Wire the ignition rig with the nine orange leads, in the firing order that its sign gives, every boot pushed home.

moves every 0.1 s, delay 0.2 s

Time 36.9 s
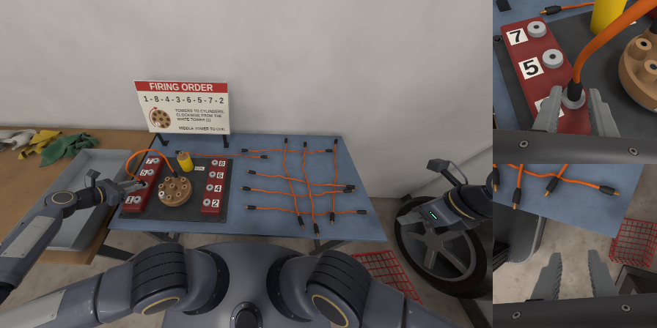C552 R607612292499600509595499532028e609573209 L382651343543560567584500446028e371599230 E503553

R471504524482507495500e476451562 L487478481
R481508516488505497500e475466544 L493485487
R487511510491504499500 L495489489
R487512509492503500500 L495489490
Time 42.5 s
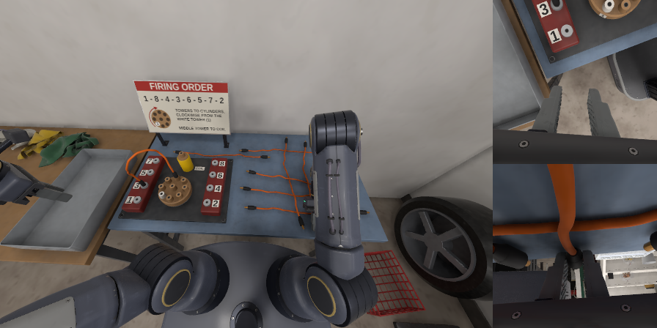C552 R569671299496566425600500494017e548561321 L377599303510598518588500452028e408547224 E503553

R499488501503500500500e511486487
R498482504508500500500 L500499498
R496477508513500499500
R493474513520499499500
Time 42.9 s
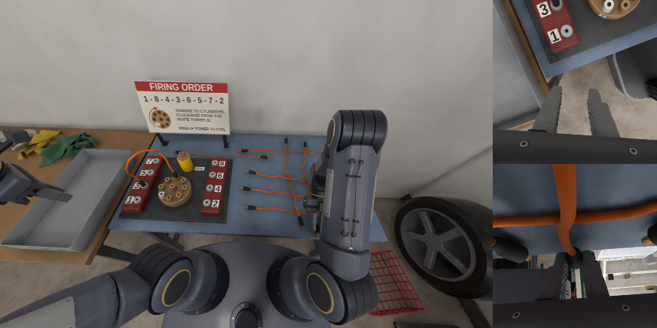C552 R569669300496568427600500494017e556557317 L377599303510598518588500452028e408547224 E503553

R491472517525498499500
R490471519529498499500
R489471521532499499500 L501499499
R489472522532499499500
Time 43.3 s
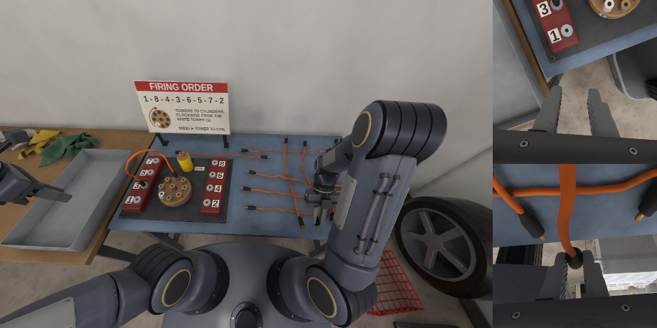C552 R566659305498585447600500495017e557541299 L377599303510598518588500452028e408547224 E503553

R489471523532499499500
R489469524532498499500
R489469523531498499500
R489468524532499500500
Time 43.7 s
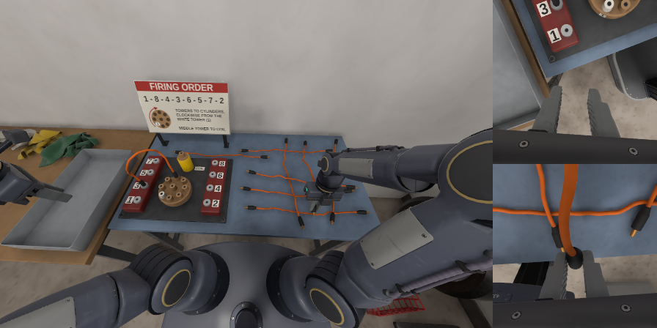C552 R562647314500599490600499497017e566531268 L377599303510598518588500452028e408547224 E503553

R489467523532499500500
R488466523533499500500
R485467521530498500500
R477471517526497500500
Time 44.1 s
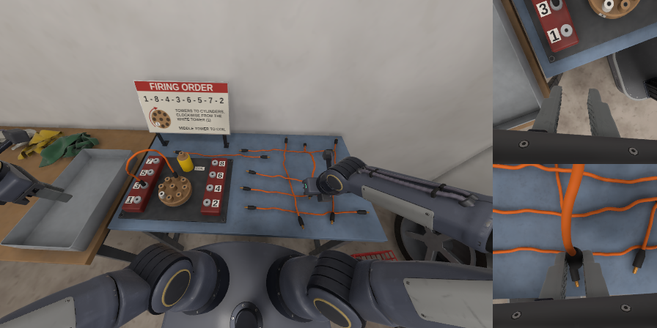C552 R557634324501594534600499499017e586536245 L377599303510598518588500452028e408547224 E503553

R467478512520496500500
R453485507513495501500
R444492502507493501500
R436496499503492500500
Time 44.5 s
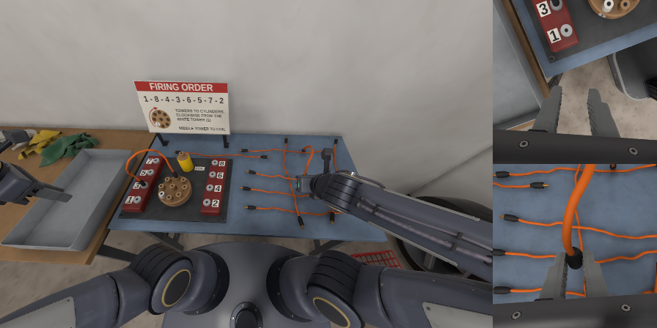C552 R547622331499575566600499503017e590540240 L377598303509598518588500452028e408547224 E503553

R432498497501492500500
R433499497500492501500
R433499496500492501500e451488526
R432499496500492500500e448490521
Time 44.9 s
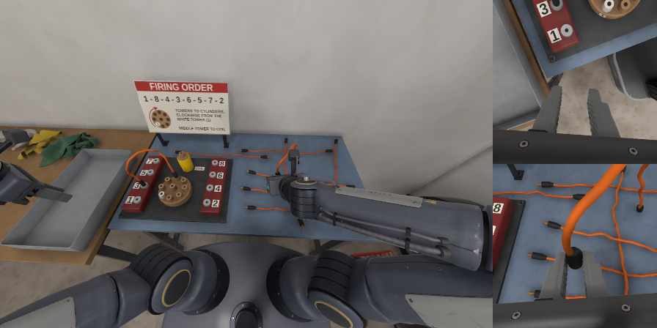C552 R522620331492571570599498513017e578533253 L377599303509598518588500452028e408547224 E503553

R432498496500492500500e448494517
R433499496500492501500
R434499496500491501500
R433498496500491500500
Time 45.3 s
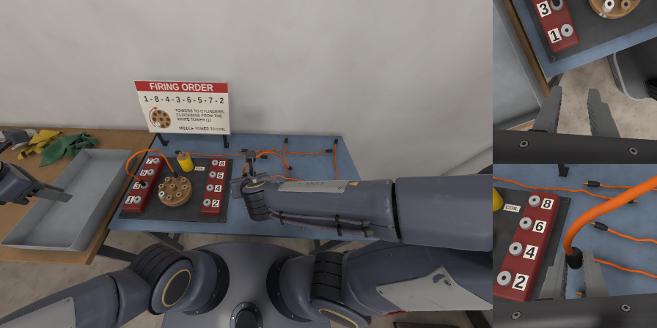C552 R493620330484571568597498524017e557528262 L377599303509598518588500452028e409547224 E503553

R433498496500492500500
R434499497500492500500
R439502500500492500500
R447507505501493501500
